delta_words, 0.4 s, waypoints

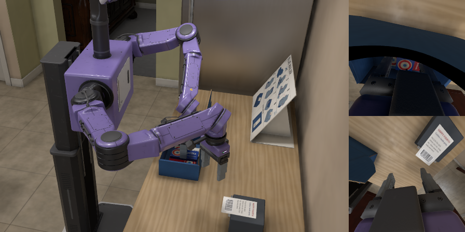R 154 851 1006, 3 100 1, 56 -1 -83, 72. L 72 978 1279, 0 100 0, -19 0 -98, 72. Base. Camera 1031, 2 54 84, 100 -3 0

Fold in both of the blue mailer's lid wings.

R right 0 L right 6 up 70 away 49 cw 2
